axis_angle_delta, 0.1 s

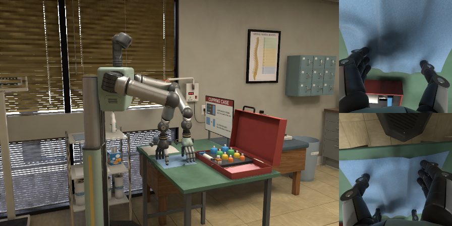R 346 20 16, -1 2 -100, -42 91 2, 112, tips 0 -69 143, 23 62 146, 0 60 147, -23 60 147. L 508 83 16, 1 0 -100, -41 91 -1, 116, tips 0 67 144, 23 -65 146, 0 -67 145, -23 -67 145. Base. Camera 464 -1827 631, -4 99 -15, 100 4 0

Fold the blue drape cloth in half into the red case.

right position: -0.1 0.0 0.0; rotation: 0.95 0.29 0.04 0.2; gripper: 11.9; thumb: 0.0 -0.5 -0.2; index: 0.0 -0.1 0.0; middle: 0.0 0.0 0.0; ring: 0.0 0.1 0.0
left position: -0.1 0.2 -0.1; rotation: -0.94 -0.35 -0.06 0.3; gripper: 11.8; thumb: 0.0 0.8 -0.3; index: 0.0 0.4 0.1; middle: 0.0 0.6 0.1; ring: 0.0 0.6 0.1
base: 0.0 0.0 0.0
